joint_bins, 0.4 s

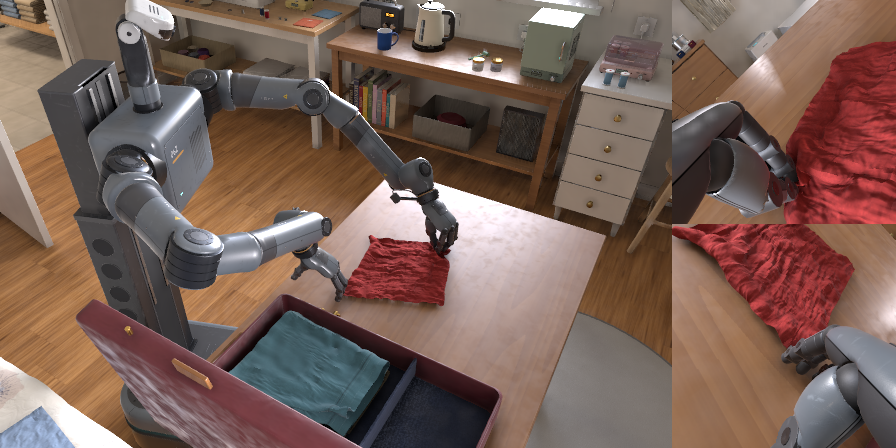R joints 74 59 -89 110 -117 56 -107, 451 -60 34, -29 8 -95, 95 10 -28, 96, tips 17 -13 122, 29 106 123, 6 107 124, -18 107 121. L joints 87 31 -145 51 48 23 84, 751 152 18, 5 -8 -100, -79 60 -9, 0, tips 15 -40 124, 24 -51 125, 6 -47 124, -13 -47 121. Torso joints 608. Base. Camera 727 -1081 1054, -17 77 -62, 98 20 -2

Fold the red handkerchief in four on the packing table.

128 128 128 128 128 128 128 255 128 128 128 128 128 128 128 128 128 128 128 128 127 126 125 121 108 133 152 0 128 128 128 128 128 128 128 128 128 128 128 128 128 128 128 128
